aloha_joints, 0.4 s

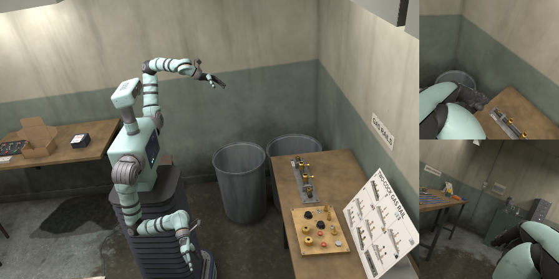R joints -9 6 16 125 -18 -91 106, 324 -503 136, 42 -42 -81, -10 -90 42, 60, tips 13 -11 103, 13 88 104, 5 37 63. L joints 9 145 25 111 -82 65 -59, 426 238 597, 65 -54 -53, -41 -84 36, 81, tips 13 10 103, 18 -89 104, 3 -89 105. Torso joints 375. Base. Camera 666 -1361 1287, -18 83 -53, 98 11 -16
[0.150, 2.527, 0.441, 1.939, -1.434, 1.138, -1.032, 1.00, 0.013, 0.010, 0.103, 0.018, -0.089, 0.104, 0.003, -0.089, 0.105, -0.152, 0.103, 0.274, 2.186, -0.320, -1.596, 1.854, 0.75, 0.013, -0.011, 0.103, 0.013, 0.088, 0.104, 0.005, 0.037, 0.063, 0.375, 0.000, 0.000, 0.000]

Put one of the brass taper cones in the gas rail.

[0.149, 2.527, 0.440, 1.941, -1.434, 1.136, -1.030, 1.00, 0.013, 0.010, 0.103, 0.018, -0.089, 0.104, 0.003, -0.089, 0.105, -0.124, -0.002, 0.339, 2.175, -0.219, -1.692, 2.237, 0.74, 0.013, -0.010, 0.103, 0.013, 0.089, 0.104, 0.005, 0.037, 0.063, 0.375, 0.000, 0.000, 0.000]
